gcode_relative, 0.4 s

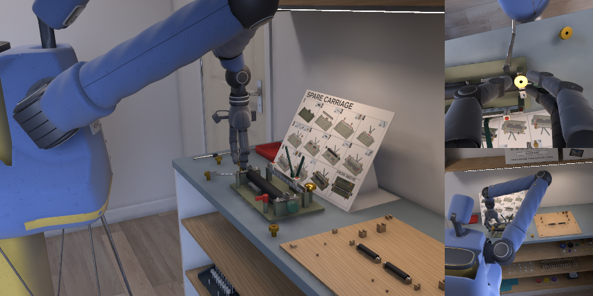R 584 -21 97, 1 1 -100, 0 100 1, 24, tips 0 -24 177, 15 23 178, -15 23 178. Base. Camera 323 -1454 597, 13 94 -30, 99 -15 -5

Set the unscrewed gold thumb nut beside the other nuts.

G91 G1 X-1.8 Y0.7 Z-2.4 A0.1 B0.2 C-28.8 S15.7
M100 (thumb) 0.0 2.6 0.0
M100 (index) 0.0 -2.0 0.0
M100 (middle) 0.0 -2.6 0.0
